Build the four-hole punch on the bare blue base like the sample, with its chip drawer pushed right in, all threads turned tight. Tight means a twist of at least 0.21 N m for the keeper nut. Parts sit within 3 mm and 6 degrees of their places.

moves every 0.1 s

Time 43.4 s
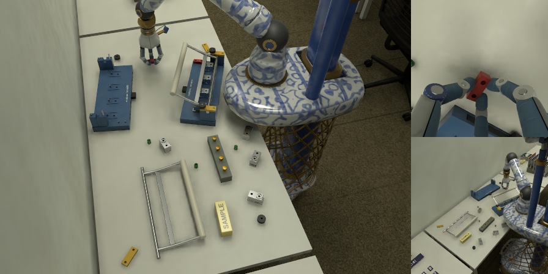C551 R440777579500600500521500402017t500486647i513512648m487512647e489658546

R488495452500502499500
R488495452499502499500
R488494452499502500500
R488494451499502500500
R488494451499502500500
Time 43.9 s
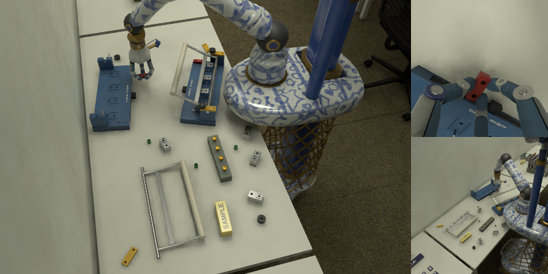C551 R434774552501600499517499401017t500486647i513512648m487512647e488656530

R488495453499502500500
R488495453499502499500e499503473
R488495452499502499500e499504472
R488494452499502500500e500504474
R488495453
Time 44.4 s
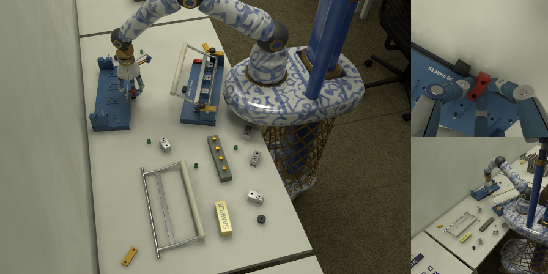C551 R427771526502600498513498401017t500486647i513512648m487512647e488657515

R488495452499501500500
R488495452499502500500
R490498457499502500500
R491502463499502500500
R492507471
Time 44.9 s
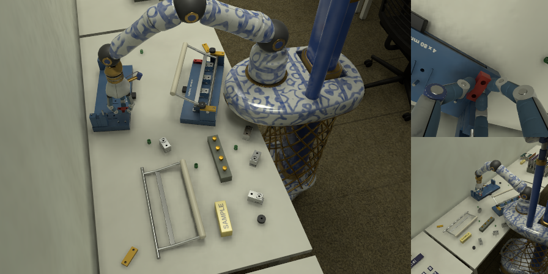C551 R420770501502600497510497401017t500486647i513512648m487512647e488663504

R495511481
R498508490
hold
hold
hold
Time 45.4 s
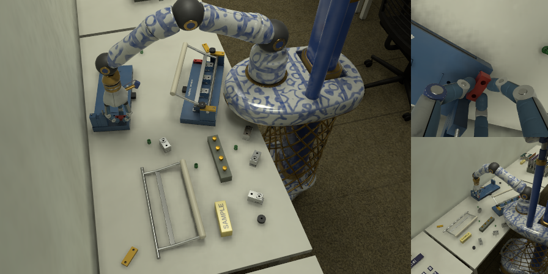C551 R419773495502600497509497401017t500486647i513512648m487512647e486666502

R499503501498501500500
R498505502497501500500
R499506502497501500500
R500506501
R500505501499500500500
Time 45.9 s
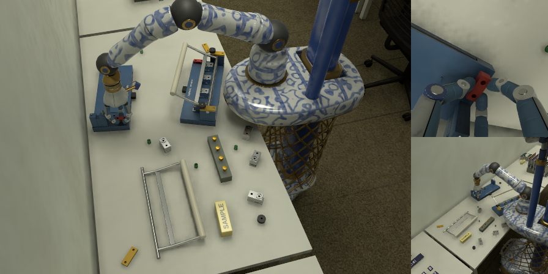C551 R419775496502600493508493401017t500486647i513512648m487512647e485667504

R500505500
hold
hold
hold
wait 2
R500502501
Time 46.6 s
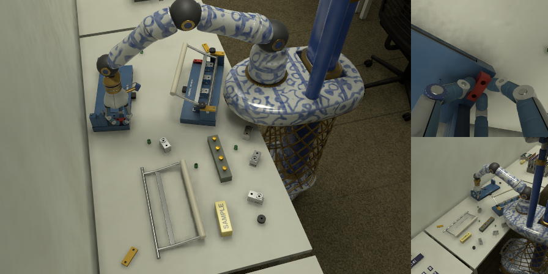C551 R419777496502600493508492401017t500486647i513512648m487512647e485668504

R500504501
hold
R500501500
hold
hold
Rt500488499i501492498m500493499
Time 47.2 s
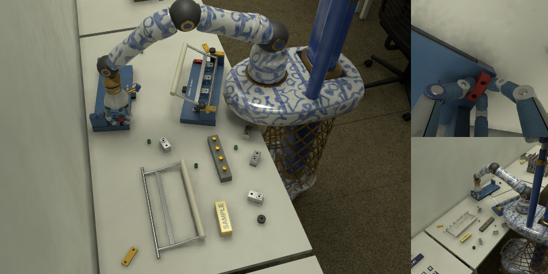C551 R419778496502600493508492401017t500485647i513512648m487512647e484669504

Rt500491497i501489497m500489498
Rt500491497i502486496m499486497
Rt500488498i501486496m500486497
Rt500481501
Rt500483503i500489498m500490498
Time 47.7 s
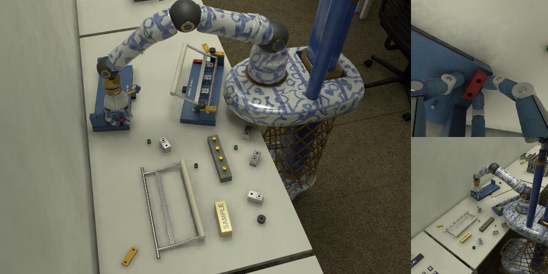C551 R419778494502600492508492401027t500464645i514505646m487505646e484669504

Rt500490502i500492499m500493498
Rt500495502i499503501m500504500
Rt500495502i499506502m500506501
Ri499507501m499507501
R500502503i499502500m499502500
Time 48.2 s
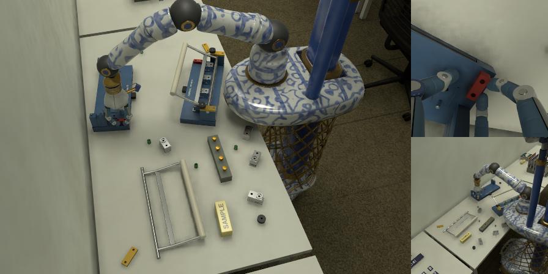C551 R419778496502600493508493401036t500459647i513513648m487513647e484668504

Ri499497499m499497500
Rt500494500i500491497m499492499
R500501501i501487497m499487499
R500496500t500494499i501485496m500485498
R500490500t500497499i501486496m500486498
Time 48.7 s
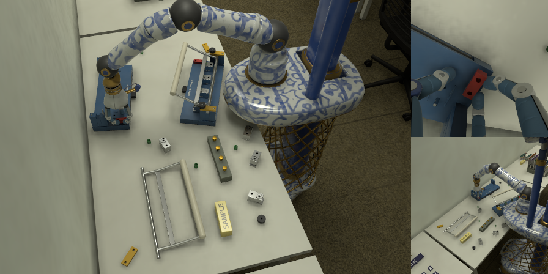C551 R419777495502600493508493401034t500454647i514504646m486504647e485668504

R500481501t500502499i500490497
R500477503t500504500i499495499m502495497
R500484502
Rt500503501i499511503m501511502
hold
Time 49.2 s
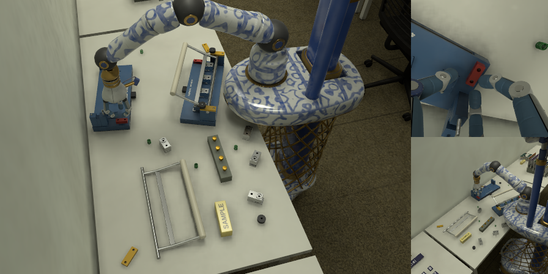C551 R419770495502600493508492401029t500458647i513503645m488503646e487664504

Ri500508502m499508502
R502499499e502500495
R515495490500501500500
R530492479501503500500
R539493474501504500500
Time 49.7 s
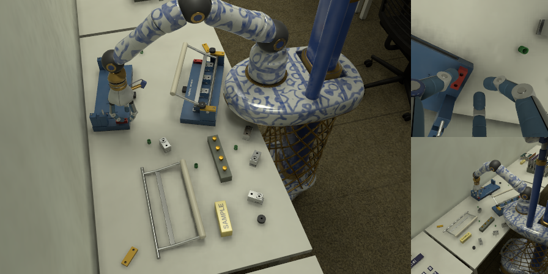C551 R428767489501600493505493400032t500459647i513507647m487507647e492659500

R542497472501504499500
R543499470501504499500
R544500469501504499500
R544500470501505499500
R544500470501505499500
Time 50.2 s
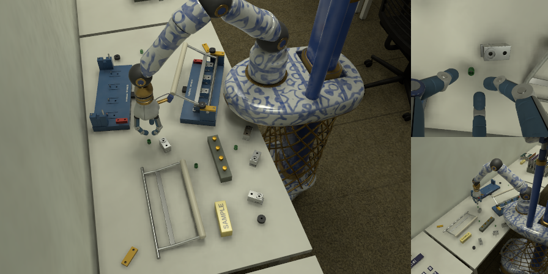C551 R452767472501600495496495400032t500459647i513508647m487507647e506648491

R544500469501504499500e528490481
R544500470501504499500
R544500470501504499500
R544501470501504500500
R545501469501504500500
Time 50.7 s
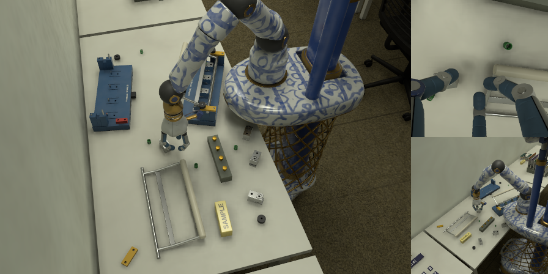C551 R474767457501600496489496401032t500459647i513508647m487507647e522643482

R544500469501504499500
R543500470501505499500
R544501470501505499500
R544500470500504500500e530500486
R544500470500504500500
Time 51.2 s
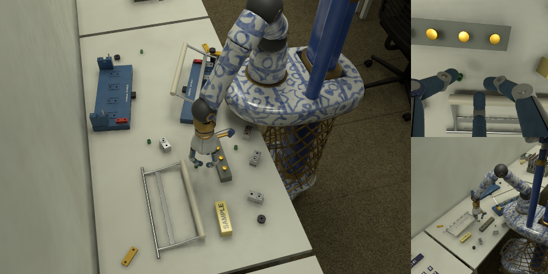C551 R501768438500600498480498402032t500459647i513508647m487507647e538642474

R545501470501504500500
R543501470501504499500
R544501469500504499500
R544502470500504500500
R542504472501504500500
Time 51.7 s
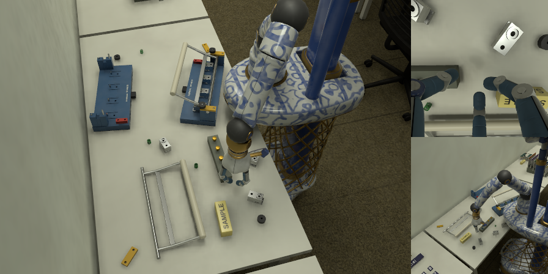C551 R523769423500600499472499404032t500459647i513508647m487507647e554645468

R538506475501504500500
R530509479500503500500e520513489
R522511485500502499500e514513490
R511508492
hold
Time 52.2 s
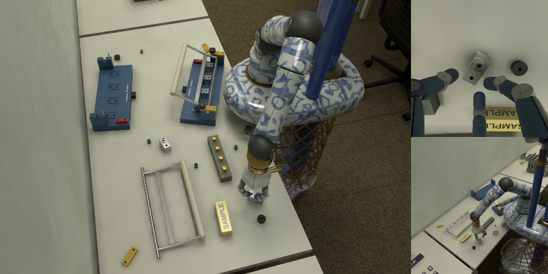C551 R538773412500600501467501405032t500459647i513508647m487507647e563652462

R500500501499500500500
hold
R500499500
hold
hold
R503505497
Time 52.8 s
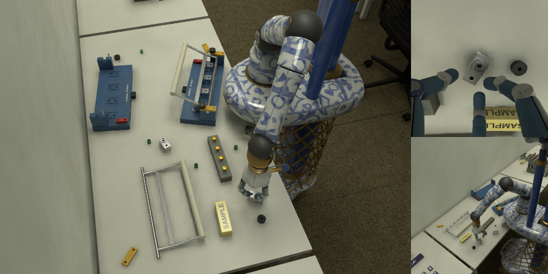C551 R538773412500600500467500406032t500459647i513508647m487507647e563651463

R507511495500501500500
R507515496
R506516498500501500500
R503514499
R502512501
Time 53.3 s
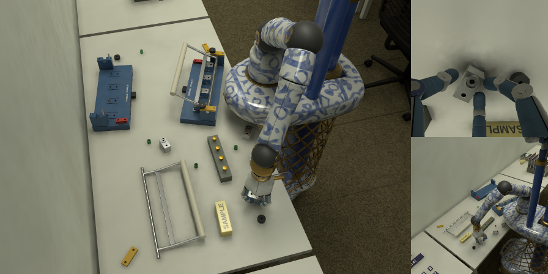C551 R541781411500600501466501406032t500459647i513508647m487507647e564657459

R501507502
R500503501
hold
hold
Rt500510500
Rt500516500
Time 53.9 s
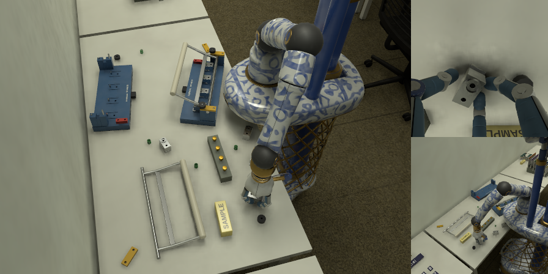C551 R541783411500600500466500406031t500461647i513508647m487508647e564658458

Rt500516500
Rt500515499
Rt500517498
Rt500519496i501496499m500497499
Rt500521493i501492498m500493498
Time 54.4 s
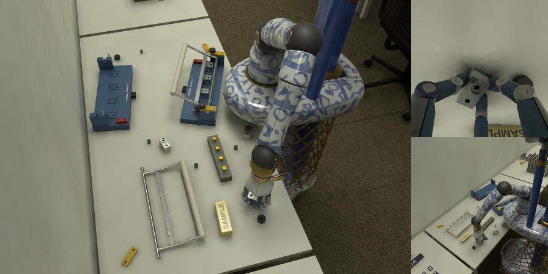C551 R541783411500600500466501406025t500475649i513512647m486512647e564657458

Rt500524489i501488497m500488497
Rt500524488i499484497m501484497
Rt500523488i497483496m503483496
hold
hold
R500494500
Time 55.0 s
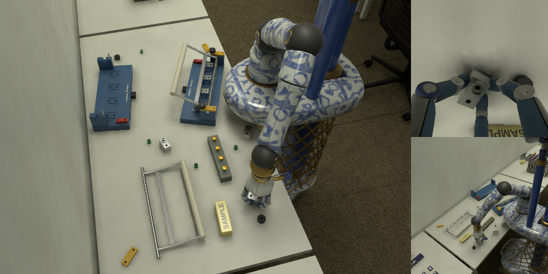C551 R541783411500600500466500406024t500476648i513512647m487512647e564657458

R500489500
R500485500
R500484500
R500490500
hold
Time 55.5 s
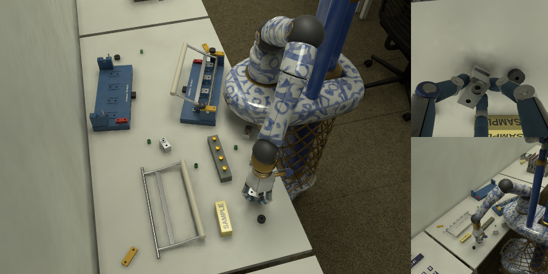C551 R541777411500600500466500406024t500476648i513512647m487512647e565654461

hold
hold
R484490513500498500500
R468481526500497500500
R462479532500497500500
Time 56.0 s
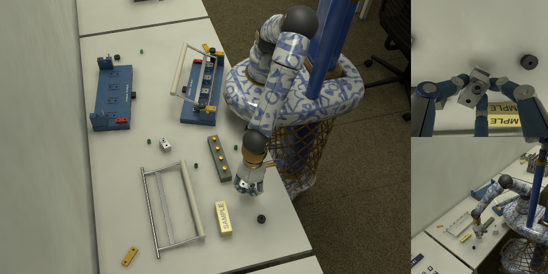C551 R532771418500600500469500405024t500476648i513512647m487512647e560649464

R462480532500497500500e481481518
R462483532501496500500
R462487532501496500500
R461491532500497500500
R460494532500497500500
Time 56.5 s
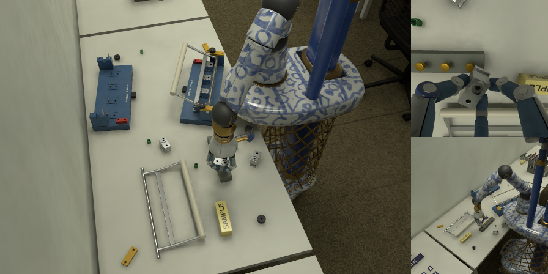C551 R511764436501600499475500403024t500476648i513512647m487512647e548640474

R460497533501496501500
R460500534501496501500
R460500533500497500500
R460500533500497500500e477501509
R460500533501496501500
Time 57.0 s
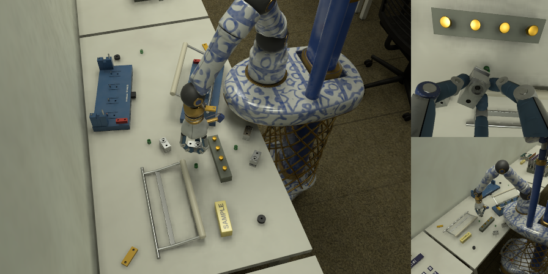C551 R489765455501600500482500402024t500476648i513512647m487512647e534639481

R460500533501496501500
R460500533500497500500
R460500533500497500500
R460501534500496501500
R459500534500496501500
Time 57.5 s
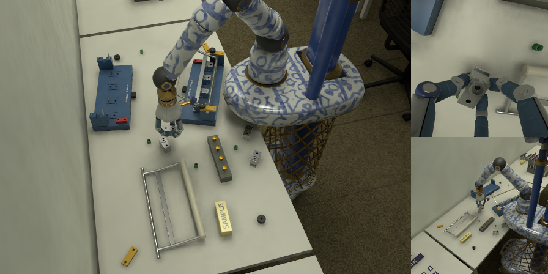C551 R466765473501600500489500401024t500476648i513512647m487512647e519641488

R460500533500497501500
R460500533500497500500e476511511
R460500533500496500500
R460500533500496501500
R460500533500497501500
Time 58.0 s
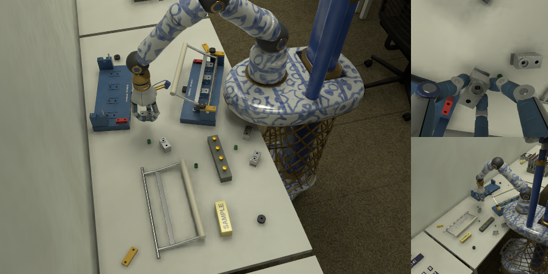C551 R444766492501600500496500400024t500476648i513512647m487512647e505647495

R460500533500497501500
R461501533500496501500
R460500534500496501500
R459500533500497501500
R460501532500497501500
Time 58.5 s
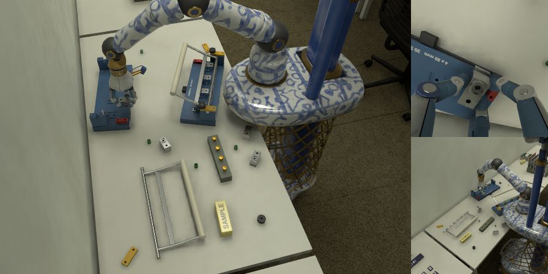C551 R422766511501600500503500400024t500476648i513512647m487512647e490658506

R463502531500496501500e478526516
R466504529500497501500
R473508522500498501500
R481510516501498501500
R490506508
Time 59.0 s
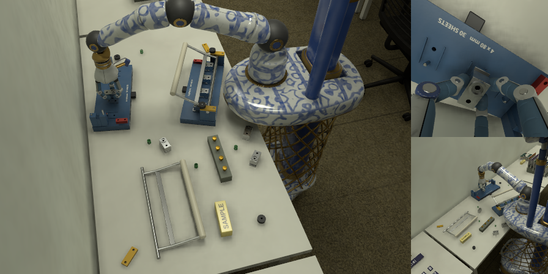C551 R407770523501600500508500400024t500476648i513512647m487512647e480673515

R497501502500500501500
hold
R501499500
hold
R501501500500500501500
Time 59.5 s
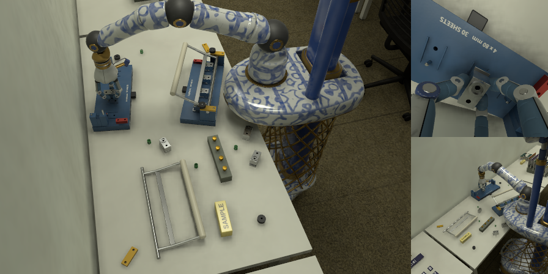C551 R406771524500600500508500400024t500476648i513512647m487512647e480673515

R501503500
R501504500499499501500
R501504500
R500504500
R500503500
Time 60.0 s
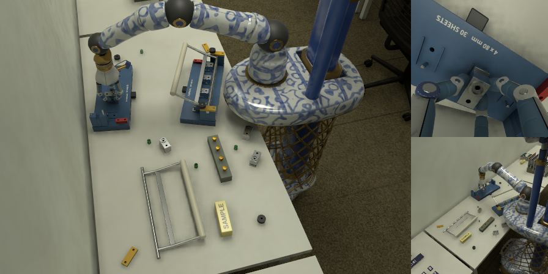C551 R407773523499600499509499400024t500476648i513512647m487512647e479673515

R500502500
hold
hold
hold
R500503500
R500507500
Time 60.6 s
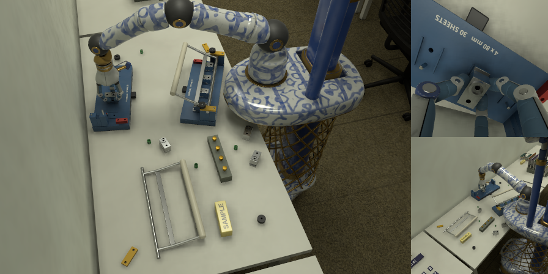C551 R407775523499600499509499400024t500476648i513512647m487512647e479674515

R500506500
hold
hold
Rt500485499i500492498m500492498
Rt500488498i500488497m500488497
